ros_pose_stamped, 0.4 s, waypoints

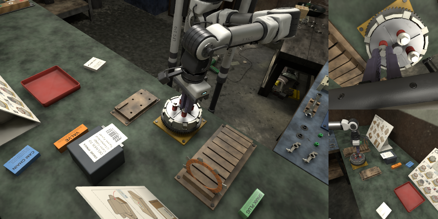R 725 80 117, 0 0 -100, -62 -79 0, 11. Base. Camera 1192 152 610, -64 -20 -74, -36 93 7
pose: {position: {x: 0.7246, y: 0.0805, z: 0.1174}, orientation: {x: 0.945, y: -0.327, z: -0.001, w: 0.000}}
gripper: {position: 0.0107}
base: {forward: 0.0000, left: 0.0000, turn_left: 0.000}

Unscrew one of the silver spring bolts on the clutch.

pose: {position: {x: 0.7256, y: 0.0806, z: 0.1174}, orientation: {x: 0.989, y: 0.150, z: 0.003, w: 0.000}}
gripper: {position: 0.0002}
base: {forward: -0.0002, left: 0.0001, turn_left: 0.000}
